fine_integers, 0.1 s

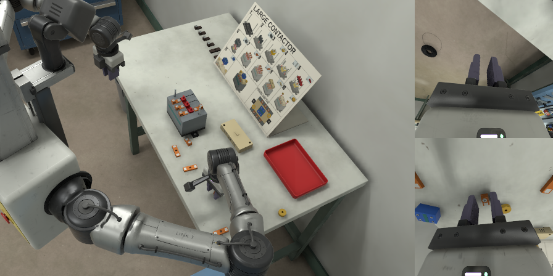R 426 -314 36, 0 -1 -100, 16 99 0, 26. L 430 198 175, 0 0 -100, 2 -100 0, 18. Base. Camera -124 -655 1188, 48 35 -81, 69 -72 9
42578,-31361,3626,2540,31281,-78,2587,43047,19780,17505,-31413,-369,-8,1786,0,0,0

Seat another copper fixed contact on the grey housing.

42545,-31267,2226,2542,31285,-78,2587,43051,19790,17506,-31414,-370,-7,1786,17,5,-2
